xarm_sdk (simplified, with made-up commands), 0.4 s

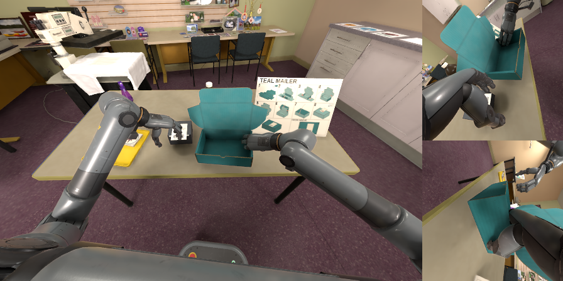R 550 -133 815, 64 3 -76, -2 100 2, 4, tips 15 38 122, 25 58 124, 6 59 124, -14 60 121. L 489 214 881, 1 0 -100, -63 77 -1, 64, tips 17 -7 123, 27 -87 125, 6 -87 125, -16 -87 121. Base. Head 6 49. Camera 128 8 1309, 66 6 -75, 10 -100 0
right.set_servo_cartesian([550.0, -133.3, 815.1, 178.4, 40.1, -179.6])
right.set_gripper_position(35)
right.move_thumb(15.5, 38.5, 122.5)
right.move_index(24.5, 58.4, 124.0)
right.move_middle(5.6, 59.3, 123.9)
right.move_ring(-13.8, 60.2, 120.8)
left.set_servo_cartesian([488.8, 214.0, 881.3, -179.6, 0.6, -140.7])
left.set_gripper_position(568)
left.move_thumb(17.0, -6.5, 123.2)
left.move_index(27.3, -87.3, 124.6)
left.move_middle(5.6, -87.1, 124.6)
left.move_ring(-16.2, -87.4, 121.4)
base.move(0.0, 0.0, 0.0)
head.move(5.6, 48.7)

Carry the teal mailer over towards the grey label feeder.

right.set_servo_cartesian([556.9, -140.1, 769.6, 177.4, 40.2, -180.3])
right.set_gripper_position(3)
right.move_thumb(18.9, 60.6, 113.4)
right.move_index(23.6, 44.8, 118.2)
right.move_middle(5.6, 52.1, 120.7)
right.move_ring(-13.8, 55.8, 119.2)
left.set_servo_cartesian([488.9, 213.9, 881.2, -179.6, 0.6, -140.7])
left.move_thumb(16.6, -7.1, 123.3)
left.move_index(27.1, -87.3, 124.6)
left.move_middle(5.6, -87.0, 124.6)
left.move_ring(-16.2, -87.6, 121.4)
head.move(5.4, 48.7)
